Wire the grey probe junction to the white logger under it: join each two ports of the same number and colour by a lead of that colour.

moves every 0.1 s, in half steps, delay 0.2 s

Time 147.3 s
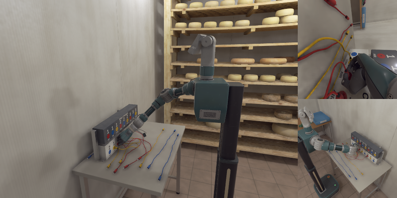C515 R436671551434572520471500404002t521534608i519557606m506545563r490543556l478541551e533584592

hold
R489498505500502500500
Rt501531472i506473480
hold
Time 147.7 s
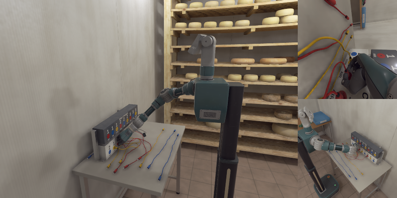C515 R436671551434573520471500404002t521534608i519557606m506545563r490543556l478541551e532584592

hold
R488496507
R484496509
R483496510
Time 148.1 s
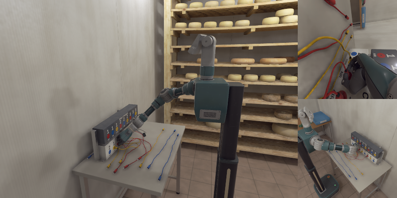C515 R436671551434573519471499404002t521534608i519557606m506545563r490543556l478541551e532584592

hold
R493496500t501529476i507471476
R501498494t500524483i505477483
R502498493t500509495i502491495
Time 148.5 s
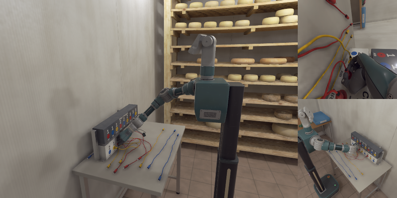C515 R436671552434573519471499404001t522536606i519558608m506545563r490543556l478541551e531583592

Rt500499500i500501500
R502498493
Rt500499500i499503500
Rt500498499i500503500
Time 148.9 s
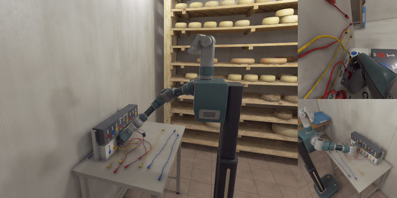C515 R436671551434573520471500404003t522534607i519558608m506545563r490543556l478541551e532584592

Rt499496499i499505500m500499502r500499501l500499501
Rt497497499m500499505r500500503l501498503
R502498496t495497500m500498507r500498505l501498505
R508494497t495495500i500504500m500499507r500499503
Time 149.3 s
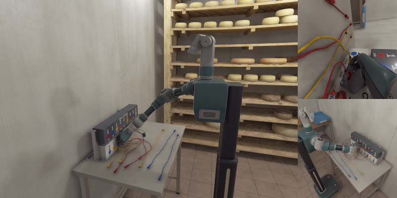C515 R436671551434573520470499404008t522530606i518562608m506544564r490543557l478541551e533584592

R512486496t497496500i500504500m500500506r500497504
R520478493500502500500t499499500r500498504l500500502
R529472489500504500500m500501502
R546472481502512499500m500500501l500500502
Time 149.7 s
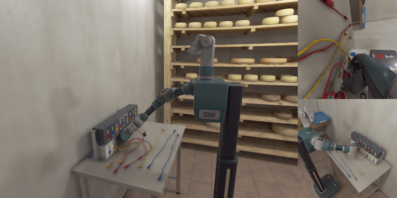C515 R437669550434573520470499405015t517525606i518567608m506543572r490540562l479539556e534584593

R561474478502520499500m500500501r500500502
R572478487500528500500l500500502
R578482505501534502500r500501501e584548520
R576490533501536502500e581532520
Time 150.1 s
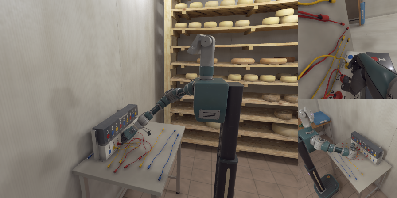C515 R447664547437573527460500408014t517526606i518567608m506543574r490539565l478539558e543587599

R572498554501536502500
R571504570502536499500
R571506577502536499500
R571506580501536502500
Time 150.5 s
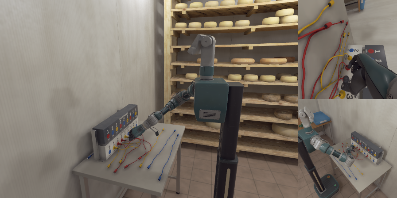C515 R463662557446573543438500422014t517527606i518567608m506544574r490540566l478539559e561595603

R571506580501536502500
R569504578503536500500
R569504578502536499500
R571506577500536500500
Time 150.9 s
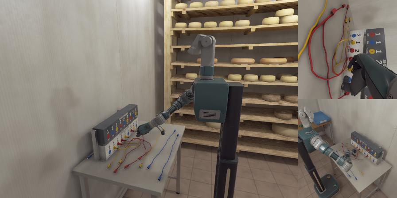C515 R476664572457573554422499438014t517527606i518567608m506544574r490540566l478539559e577594607

R571506580500536500500
R571506580503536500500e535466514
R571504580503536500500
R569504578502538499500
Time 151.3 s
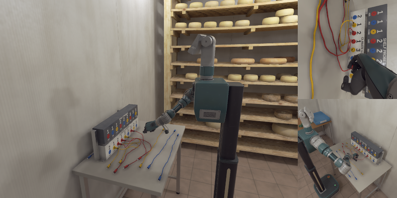C515 R493665592475573564407500463014t517527606i518567608m506544574r490540566l478539559e587588610

R571504580502538499500
R571506580502536499500
R569506578501536502500
R565512572501536502500
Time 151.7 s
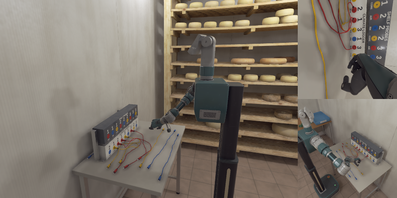C515 R507666607490572568401500486014t517527606i518567608m506544574r490540566l478539559e594581613

R556518563500536500500
R544528550502534499500
R534534537502532499500
R523530521500524500500
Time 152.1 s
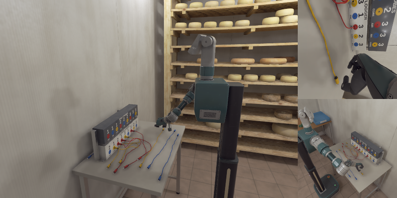C515 R522670625510573568401500515014t517527606i518567608m506544574r490540566l478539559e597577614

R514518512500516500500
R508508504
hold
R502500499
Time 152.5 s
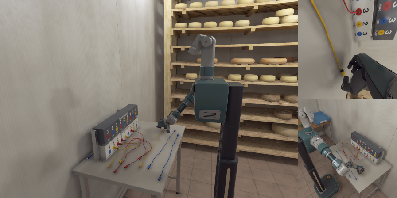C515 R526676629521572566405500530014t517527606i518567608m506544574r490540566l478539559e596581612

hold
hold
R500500497500502500500
hold
R500498497
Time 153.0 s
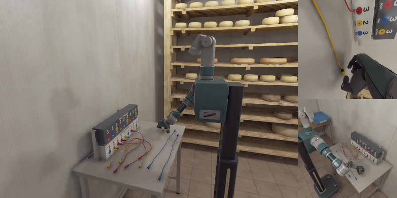C515 R527676630521572566405500530014t517527606i518567608m506544574r490540566l478539559e596581612

R500498497
R500506500
R500514503503502500500
R501520502
R501522502
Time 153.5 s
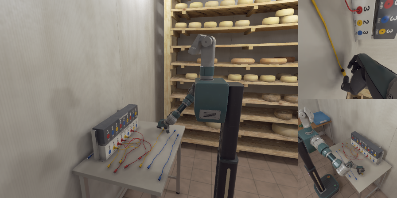C515 R527676629522572566405500531014t517527606i518567608m506544574r490540566l478539559e596582612

R502516499
R502510499t501503500i500497500
Rt501505500i500495500
R503504498
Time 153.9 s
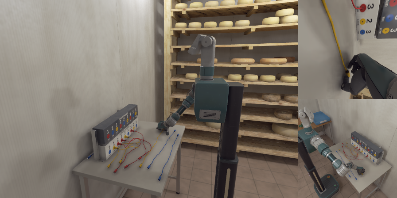C515 R526680630522572566405500532014t517527606i518567607m506544574r490540566l478539559e595586611

R503502498i501495500
Ri501495500
R505500496t501502500
Ri500496500
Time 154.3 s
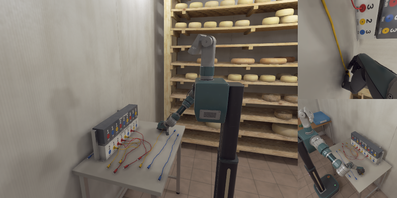C515 R526681630522572566405499532008t517531606i518563607m506544574r490540566l478539559e595586611

Rt500503500i500496500
Ri500496501
R503500498i500500501
R503500498t501501499i501498499
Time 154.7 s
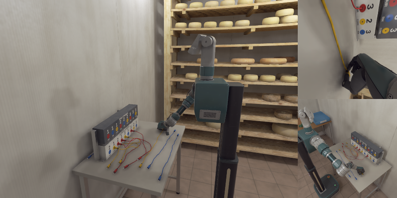C515 R526680630522572566405499532003t517533606i518559607m506544574r490540566l478539559e595586611

Rt501504497i501496497m500500497r500500497l501500498
Rt501506497i501493496
Rm500500497r500500497l501501497
R502498496500502500500t500507497i501493497m500500497r500500497l501501497
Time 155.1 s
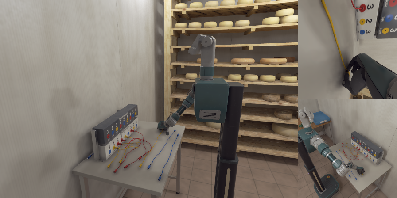C515 R526680630522572566405499532002t518534606i519559607m506544574r490540565l478539559e595586611

Rt501507497m500500497r500500497
Rt500506498m500500497r500500497l500500498
Rt500502499i500497499m500500497r500500497l500500498
R498492494m500500497l500500498
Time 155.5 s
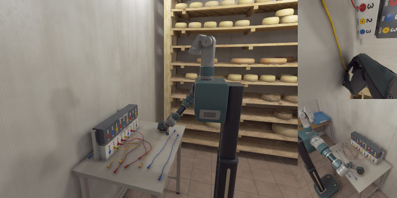C515 R527680630523572566406500533002t517534606i518558607m506544570r490540562l479540556e595586611

R496484488i501497499m500500497r500501498l500501498
R493472480500496500500m500501498
R490464475500492500500
R481456477500484500500
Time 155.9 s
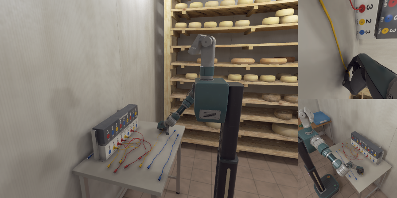C515 R526679629523572566406500533002t517534606i518558608m506544566r490540558l479540553e595585611

R474454482502476499500
R469456485500468500500
R466462488500462500500
R465472489500460500500
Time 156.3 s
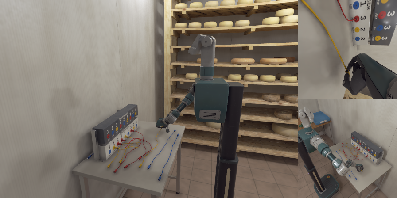C515 R522671625516572568403500522002t517534606i519558608m506545564r490541558l479541552e596580613

R463482490500462500500t500503499i500495498r499501500
R459492491500462500500t501504499r499501499
R456498490500460500500t501505498i501494497m500500499
R459502491498460501500t501506497r500501499l500501499
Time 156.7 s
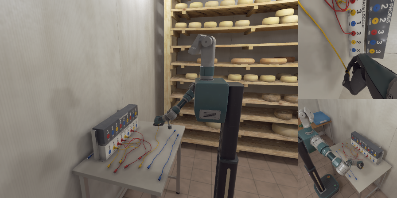C515 R514665623497572570400500495002t517534606i519558608m506545564r490541558l479541552e598573614

R459502491498460501500t501507497i502493496r500501499
R459500491500460500500t500508497i501492496m500500499
R457500489500462500500t501508497r500501499
R457500489498462501500
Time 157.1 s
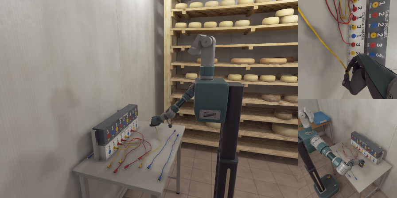C515 R504665621477572566406500467002t518534606i519558608m506545564r490542557l478542551e597573614

R457500489498460501500t501508496i502492495
R456498490500460500500
R455500489500460500500
R456500490500460500500t501507497i501493496
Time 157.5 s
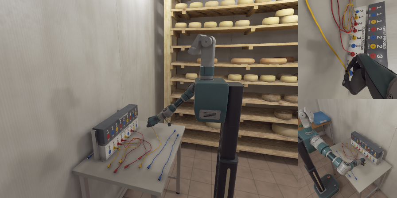C515 R494666619459572556419500442002t518534607i518558608m507545563r490543556l478542551e595576614

R459504491500462500500t501508497i501492496e487558479
R458504493500462500500t501508496i501492495
R462510498500462500500
R459512505500462500500
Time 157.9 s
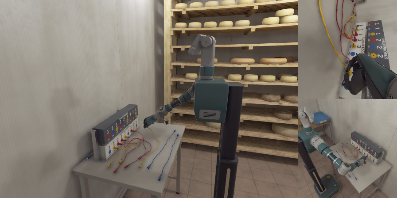C515 R484666618445572543439500421002t518534606i519558608m507545563r490543556l478542551e592584612

R460516509500466500500
R459514512498476501500t500506498i501494497
R461512511500484500500t500504499i501496498
R470506507m500500501r500499501
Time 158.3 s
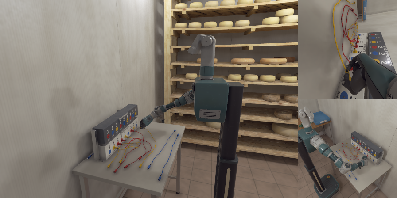C515 R475670618436572527461500408002t518534606i519558608m507545563r490543556l478542551e582595607

R482502503t500504498l500499501
R494500502m500500502
R497500500
hold
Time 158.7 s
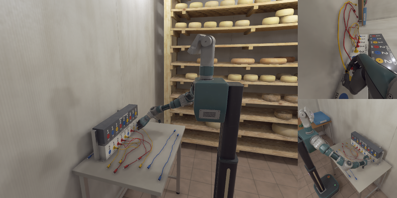C515 R468672620434572522468500405002t518534607i519558608m506545564r490542557l478542551e573599604

hold
hold
hold
hold
R496498501499498498500
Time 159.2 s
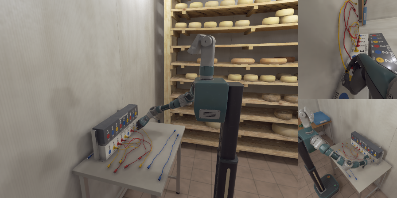C515 R468672620434572522468500405002t518534607i519558608m506545565r490542557l478541552e572599603

R488500504499494498500
R485500503
R490500500
R496496501
R496496501
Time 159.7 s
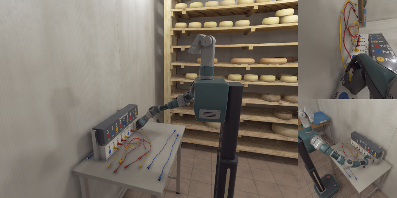C515 R465673621434573520471500404002t518534607i519558608m506545565r490542557l478541552e567599602

R494496499
R494498499
hold
hold
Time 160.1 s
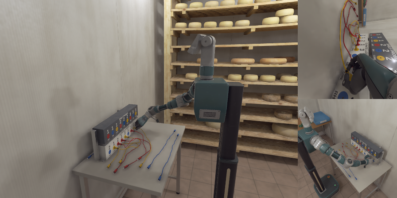C515 R464672622434573520471500404002t518534607i519558608m506545565r490542557l478541552e565600601

hold
hold
R500496497
Rt501507497i501492496m500500501r500500501l501500501
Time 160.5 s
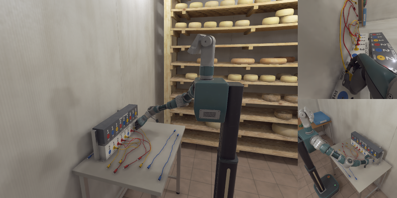C515 R463672622434573520471500404002t518534607i519558608m506545565r490542557l478541552e564600601

R499496498t501513493i502488492
R497496500t502516491i503485490m500500499l501500500
R496496501t502517490i503484489r500501499
R491496501t502521488i504481487m500500498r500501498l500501499
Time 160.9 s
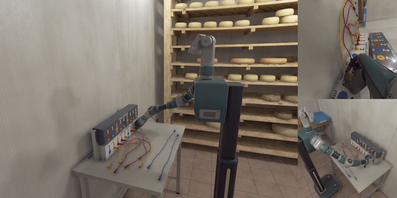C515 R463672622434573520471500404002t518534607i519558608m506545566r490542558l479541553e564600601

R490496503t503523485i505479485l500501499
R488496504t503526482i505476482m500500499
R488496504t504528479i506474479l500500499
R484496505t504531476i507472476
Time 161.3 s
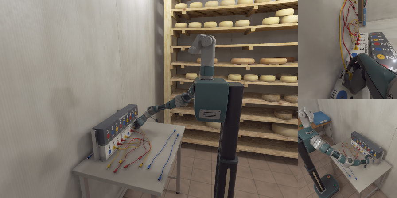C515 R462672622434573520471500404002t518534607i519558608m507545564r490543557l478542552e562600601

R482496506
R484498505
Rt502529477
R491504501
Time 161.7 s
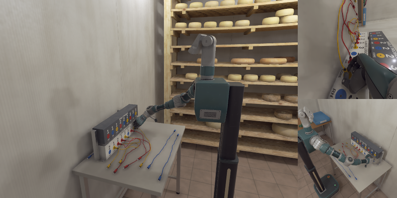C515 R460671623434573520471500404000t520537606i518558608m507545563r490543556l478542551e559599599

Rt504523482i506476481
Ri506475481
hold
Rt504523481i506474480
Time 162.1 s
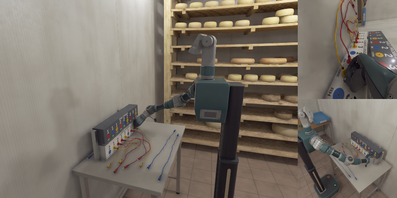C515 R459670623433572520471500404000t518543603i519554605m507545563r490543556l478542550e558599599

R499500498500500500500
Ri506473479
Rt505524479i507473478
hold
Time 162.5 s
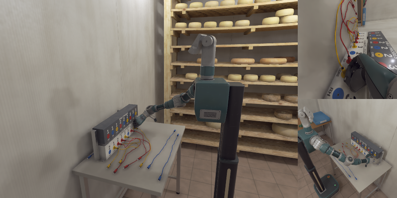C515 R459670623433571520471499404000t518544604i519554606m507545563r490543556l478542551e558599599

R500498497500500500500t505523478i507474477
hold
Rt505522478i507475477
Ri507475478
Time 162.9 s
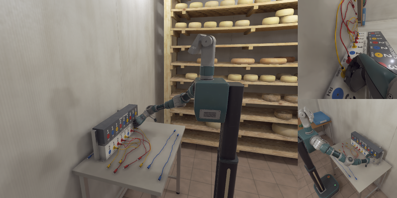C515 R459670623432571520472499404000t518544604i519553606m507545563r490543556l478542551e559599600

Ri507476478
R502498496500500500500t505521478
Ri507477478
Rt504520478
Ri507478479
Rt504519481i506480481
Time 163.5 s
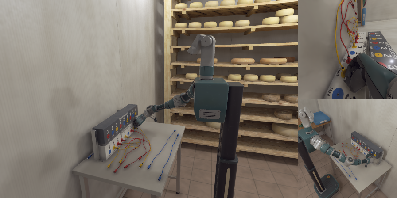C515 R459670623432570519472499404000t518543604i519553606m507545563r490543556l478542551e560599600

Rt502509490i504490491m500500502r500498502l500500502
Rt499492500i500507501m500499507r500499504l501498507
Rt499483504i499516504r500498506l500498505
Rt499483506l500499504
Rt499490503i499510503m500500506l500499503
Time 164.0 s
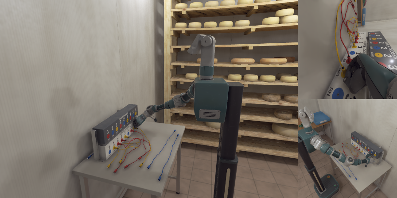C515 R459670623432571519472499404000t519541601i520553604m507544566r490542558l479541553e560599600

R504498495500502497500t499494500i499506500r500500502l500500504
R512500493500502493500t500498499i499502499r500500502l500500504
R531498488501502494500t500499500r500500502l500500505
R555482480500502497500i500499500r500500502l500500502
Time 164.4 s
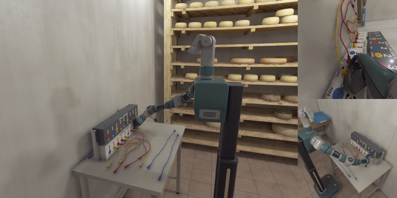C515 R459670623432571520471499404015t517526606i518569609m507543574r490540563l479539558e560599600

R573468471500502500500i500499500l501500500
R578462471500502503500t500501500i500499500l500500498
R565470470500502503500i500499500
R536482481i500499500
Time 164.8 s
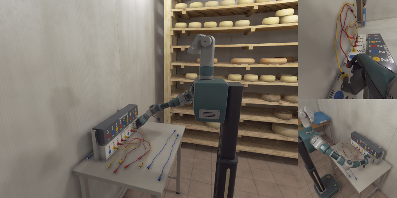C515 R469667620434572521469500405017t517525606i518569608m507543575r490540565l479539561e575596606

R507496492t500501500
R482508503500500500500i500499500
R469514508t500501501
R467516509
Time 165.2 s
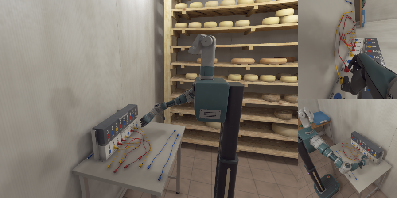C515 R478663617434572522468499405015t517526606i517568608m507543575r490541566l478539560e585591609

R471514508t500501500
R482510506
R490504503
hold
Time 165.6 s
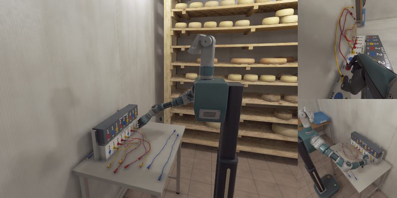C515 R471667619434572522468499405014t517526607i518567608m507543575r490541566l478539560e578595607

R499498498
hold
hold
hold
R488506504t500504500i500496500
